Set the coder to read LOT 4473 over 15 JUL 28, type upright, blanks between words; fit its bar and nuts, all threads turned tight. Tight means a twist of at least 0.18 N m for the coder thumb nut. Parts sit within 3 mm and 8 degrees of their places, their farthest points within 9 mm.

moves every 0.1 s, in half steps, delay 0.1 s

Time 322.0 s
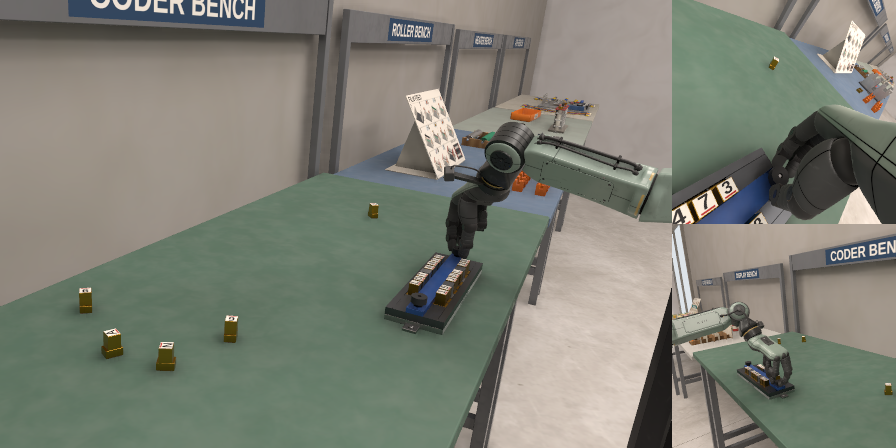C518 R572604548500600500507500600018t520538648i531575650m508575649r487551568e649549475

R500502500499566498500t502505499i499496499m500498499
R503500501499566498500
R503500501499566498500
R498500501499566498500m500499500
R496500502499560498500t503505499i499497499
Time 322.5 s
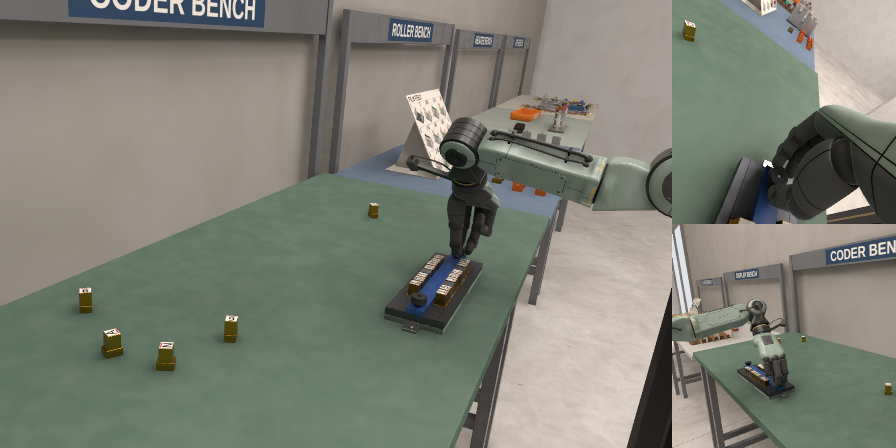C518 R572604548500600500560500580018t518537649i531575650m508574649r487551569e636547481

R499500503499536498500t502501500i500499500
Rt500499500i500501500m500501500
R502498499498500501500t500499500
Rt500499500i500502500m500502500
Ri500502500m500502500
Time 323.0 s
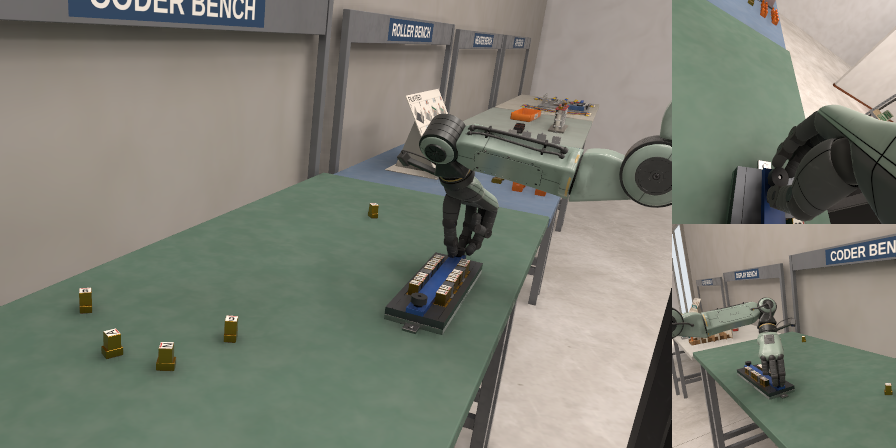C518 R572604548500600500576500565021t519535649i531576650m508575649r487551569e627545486

Rt500497500i500504500m500504500
Rt500496500i500504500m500504500
R500500500r500499502
Rm500502500r500498506
Rm500502501r500499506
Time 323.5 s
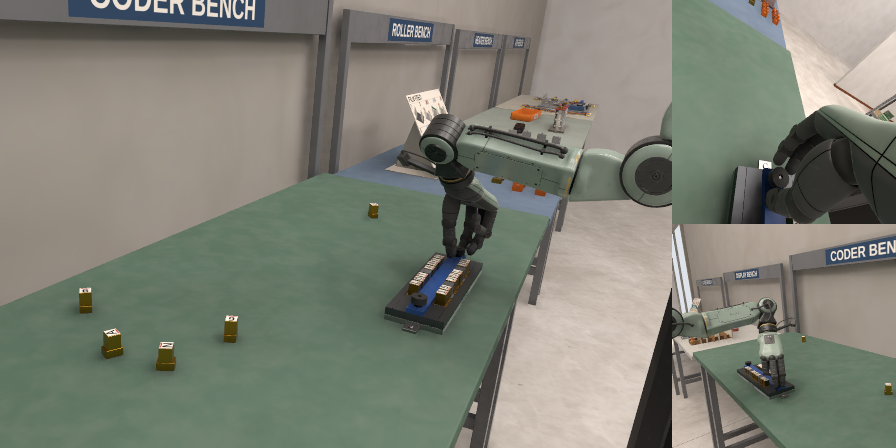C518 R572604548500600500576500565030t519531649i531581650m508580649r487550570e627545486

Rr500499506
R500500500500492500500r500499505
R500500500500464500500i500501500
R502500499500436500500
R503500497501426502500r500500501
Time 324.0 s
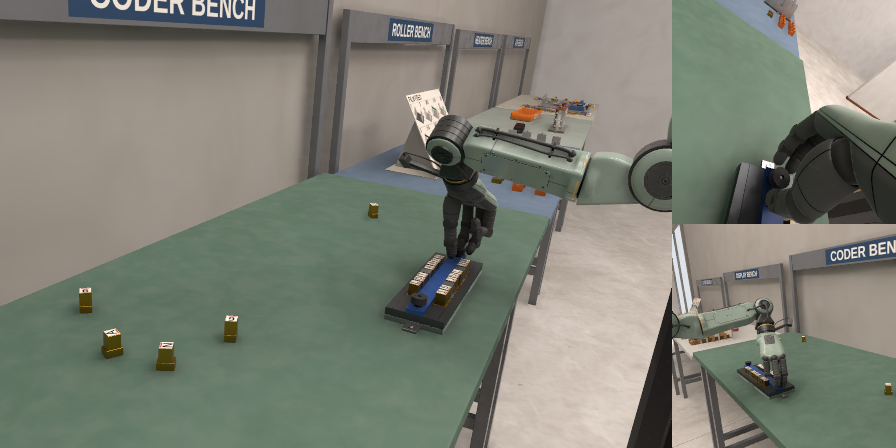C518 R571604548501600499562500578031t519531649i531581650m508581650r487548579e630546484

R503500497501424502500
R502500499501424502500
R501500502501426502500
R503500501501430502500
R502500499501436502500
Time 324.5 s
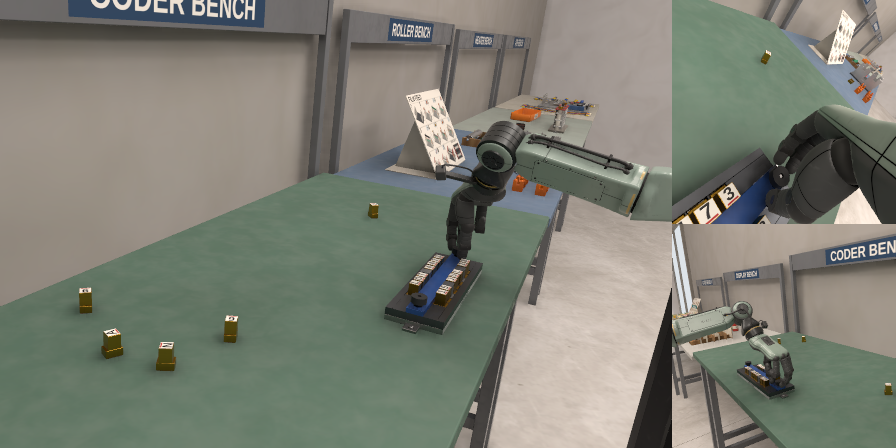C518 R572604548501600499496501600032t519531649i531582650m508581650r487548580e649549475

R502498499501440502500
R502498499501444502500
R503500501501448502500
R501502502501450502500
R501500502501450502500
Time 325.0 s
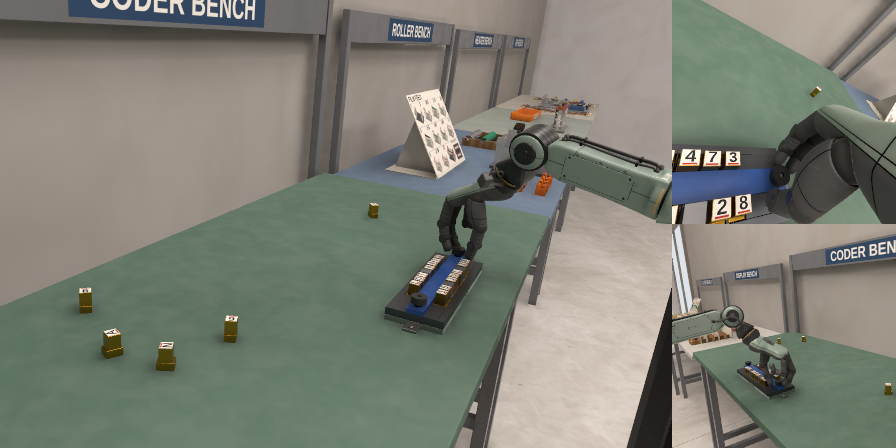C518 R572604548501600500440500580032t519531649i531582650m508581650r487548580e658549469

R502498499500452500500
R502500499500452500500
R501500502500450500500
R501500502500448500500
R501500502500446500500
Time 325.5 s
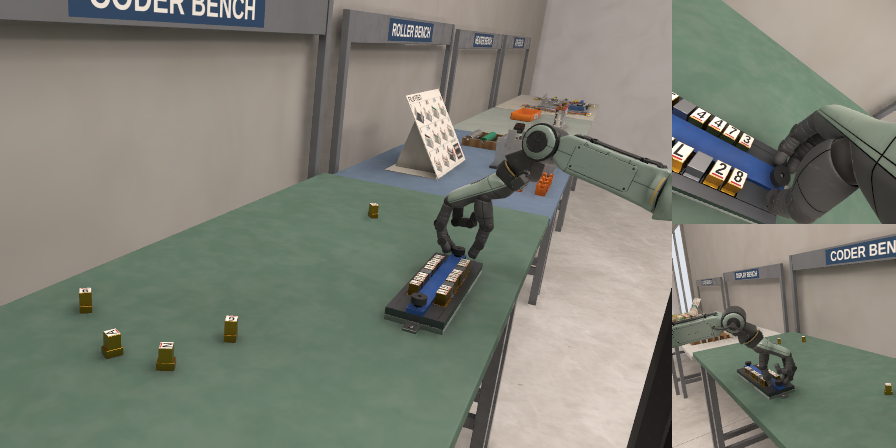C518 R572604548500600501412500548032t519531649i531582650m508581650r487548580e656549470

R501500502500442500500
R501500502500440500500
R501500502500434500500
R501500502499426498500
R500500500497424499500
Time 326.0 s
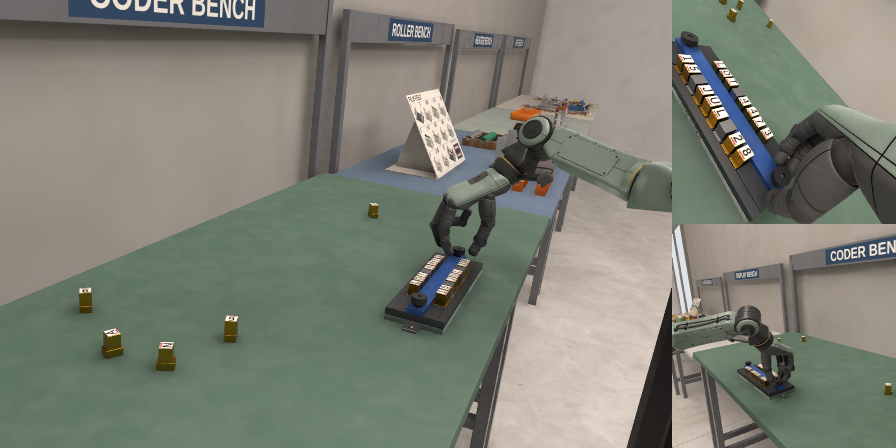C518 R572604548500600501400500491032t519531649i531582650m508581650r487548580e649549481

R501500502497422499500
R501500502499422498500
R498500501499424498500
R498500501499422498500
R500500500499426498500
